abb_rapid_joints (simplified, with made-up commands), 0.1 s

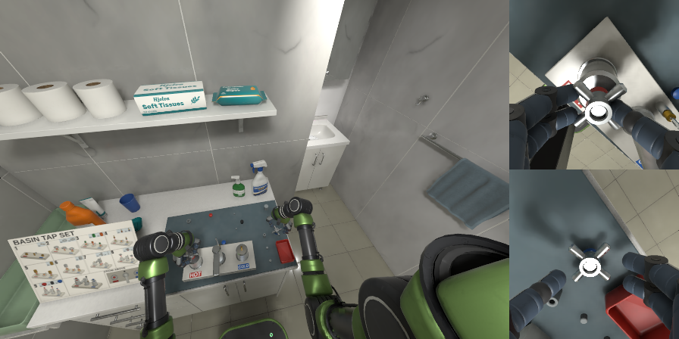R joints 8 2 103 36 -86 118, 510 -218 978, 1 0 -100, -53 -84 0, 51, tips 0 -35 145, 12 34 147, -12 34 146. L joints 4 -9 127 30 -91 135, 425 193 1050, -1 1 -100, 66 -75 -2, 25, tips 0 20 144, 12 -22 146, -12 -22 146. Torso joints 781. Base. Camera 114 -16 1792, 71 -14 -69, -19 -98 0
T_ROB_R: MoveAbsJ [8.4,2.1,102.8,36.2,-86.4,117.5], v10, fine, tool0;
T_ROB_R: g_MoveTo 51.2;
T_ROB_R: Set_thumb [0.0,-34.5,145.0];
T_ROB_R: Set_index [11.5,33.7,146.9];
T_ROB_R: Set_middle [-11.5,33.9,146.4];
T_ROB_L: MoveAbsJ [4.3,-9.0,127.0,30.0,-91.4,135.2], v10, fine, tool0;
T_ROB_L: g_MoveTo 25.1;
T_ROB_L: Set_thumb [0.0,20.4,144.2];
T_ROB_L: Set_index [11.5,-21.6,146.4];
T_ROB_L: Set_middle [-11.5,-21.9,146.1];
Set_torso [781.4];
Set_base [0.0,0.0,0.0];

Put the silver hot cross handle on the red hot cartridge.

T_ROB_R: g_MoveTo 51.4;
T_ROB_R: Set_thumb [0.0,-34.7,145.0];
T_ROB_R: Set_index [11.5,33.6,146.9];
T_ROB_R: Set_middle [-11.5,33.7,146.4];
T_ROB_L: MoveAbsJ [3.1,-8.2,126.5,28.3,-92.5,136.3], v80, fine, tool0;
T_ROB_L: g_MoveTo 10.1;
T_ROB_L: Set_thumb [0.0,-16.6,122.2];
T_ROB_L: Set_index [11.5,12.5,129.5];
T_ROB_L: Set_middle [-11.5,12.1,130.2];
Set_base [0.1,0.1,0.0];
